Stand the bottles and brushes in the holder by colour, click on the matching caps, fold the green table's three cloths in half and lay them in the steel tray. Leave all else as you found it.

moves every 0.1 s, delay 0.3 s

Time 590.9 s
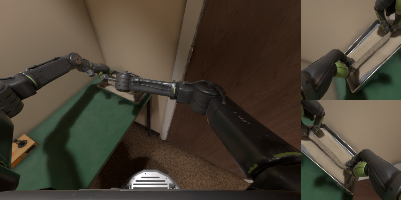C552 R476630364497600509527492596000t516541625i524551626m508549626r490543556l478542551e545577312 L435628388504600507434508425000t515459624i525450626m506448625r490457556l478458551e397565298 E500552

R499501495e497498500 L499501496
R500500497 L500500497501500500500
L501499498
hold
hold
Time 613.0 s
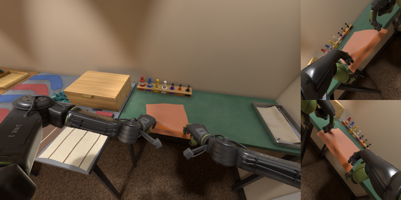C542 R546636329498596527481473594034t515522624i524571625m506571625r490540566l478539559e620583260 L499633340502597523451521415034t515478624i524429625m506429625r490460566l478461560e411570315 E510542

R499502494513501502500 L497502493510495496500e504515497
R499503494513502502500 L497503494511495496500e506514498
R499503494513502502500 L497503494511495496500e506517496
R498503494513501502500 L496503494511495497500
R498503494512501501500 L496503494511495497500
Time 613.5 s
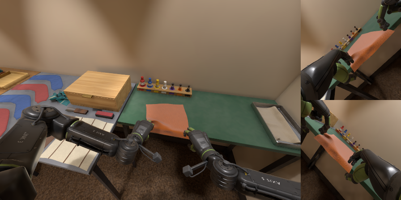C542 R545637327495587549485451586034t515522624i524571625m506571625r490540566l478539559e621591252 L497634338507590542462541417034t515478624i524429625m506429625r490460566l478461560e411579312 E510542

R498503494512502501500 L497503494511495496500
R498502495513502502500 L497502494510495496500
R499503495513501502500 L497502494510494496500
R499503495513501502500 L497503496511494496500
R499504496513502502500e492511498 L499504497511495496500
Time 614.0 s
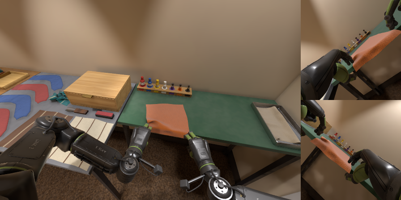C542 R544639324495573568490431572034t515522624i524571625m506571625r490540566l478539559e618599245 L495636336508579560474560425034t515478624i524429625m506429625r490460566l478461560e414589309 E510542

R498504498513502502500 L500505498511495496500e507522489
R498505500513501501500 L500505500511495496500e505525484
R499505501512501501500 L500505501511495496500e505524483
R499505501512502502500 L501505501510495496500e506522484
R498505500511502502500 L501505500509495497500e506520484
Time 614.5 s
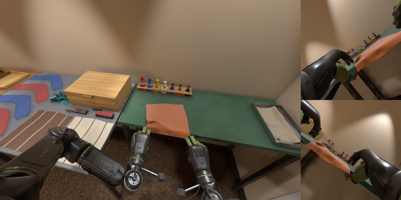C542 R544640323495553584494415553034t515522624i524571625m506571625r490540566l478539559e614605242 L495638335507565576487576436034t515478624i524429625m506429625r490460566l478461560e419599305 E510542

R499504500510501501500 L500504500509496497500e505517484
R500502500507501501500 L500503500507497497500e504513488
R499502500505501501500 L500502500504498498500
L500500500e501505495
L500499500501500500500
